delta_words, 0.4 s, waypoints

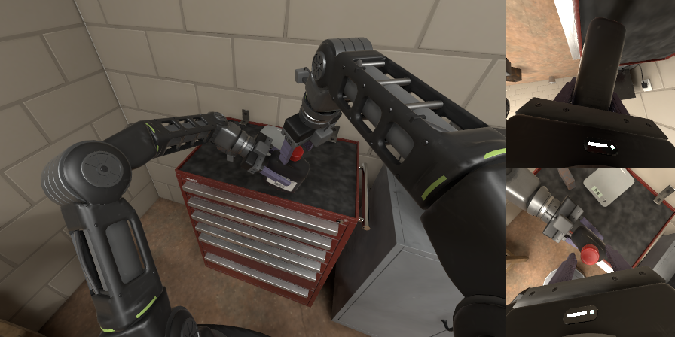R 109 337 442, -7 91 40, 84 -16 52, 66. L 110 455 489, 84 52 -17, 39 -35 86, 57. Camera 583, 0 67 75, 100 0 0

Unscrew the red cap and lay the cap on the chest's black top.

R right 0 tipaway 0 close 40 L right 0 tipaway 0 close 21
